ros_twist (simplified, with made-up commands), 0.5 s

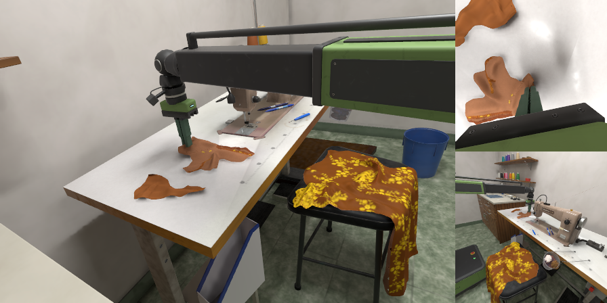R 905 -186 800, -2 0 -100, 100 -1 -2, 2. Camera 318 400 1175, 52 -71 -47, -84 -53 -14

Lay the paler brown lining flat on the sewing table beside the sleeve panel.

twist: {linear: {x: 0.006, y: -0.001, z: 0.001}, angular: {x: 0.01, y: -0.01, z: 0.00}}
gripper: {position: 0.001}
